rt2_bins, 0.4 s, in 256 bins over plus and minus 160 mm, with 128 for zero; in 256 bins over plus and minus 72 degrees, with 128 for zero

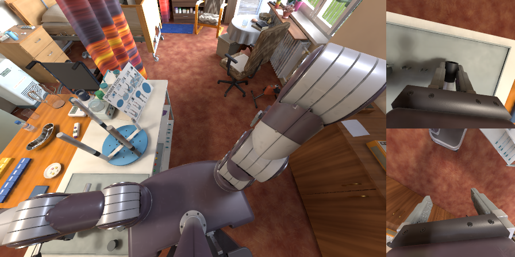R 202 -418 394, -1 0 -100, 85 53 -1, 94. L 40 643 69, -26 8 -96, 28 96 0, 28. Base. Camera 4 -17 923, 48 -14 -87, -27 -96 0

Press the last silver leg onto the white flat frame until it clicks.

0 128 128 128 128 128 128 0 128 128 133 128 128 128 255 128 128 128
